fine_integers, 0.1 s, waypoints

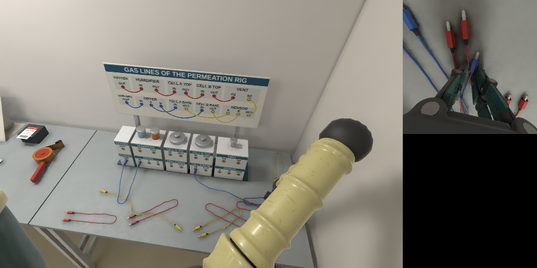R 412 -735 874, 6 4 -100, -55 84 0, 22. Camera -8 -194 1945, 69 -25 -68, -32 -95 3
41219,-73479,87393,-8801,29438,320,2158

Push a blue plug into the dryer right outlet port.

41257,-73454,87417,-8999,29400,364,1656
